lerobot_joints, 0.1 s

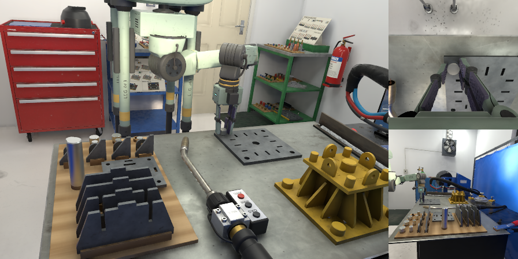R joints -102 93 74 144 75 97 137, 467 136 44, 1 0 -100, 1 100 0, 26. Torso joints 591. Base. Camera 1265 -314 432, -84 36 -40, 36 93 8
{"j1.pos": -101.8, "j2.pos": 92.9, "j3.pos": 73.9, "j4.pos": 144.5, "j5.pos": 75.4, "j6.pos": 96.7, "j7.pos": 136.6, "grip.pos": 22, "t1.pos": 591.4, "forward.pos": 0.0, "left.pos": 0.0, "turn_left.pos": 0.0}

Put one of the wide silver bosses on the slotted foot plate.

{"j1.pos": -101.8, "j2.pos": 92.6, "j3.pos": 74.6, "j4.pos": 144.7, "j5.pos": 76.2, "j6.pos": 96.5, "j7.pos": 136.5, "grip.pos": 0, "t1.pos": 591.4, "forward.pos": 0.1, "left.pos": 0.0, "turn_left.pos": 0.0}
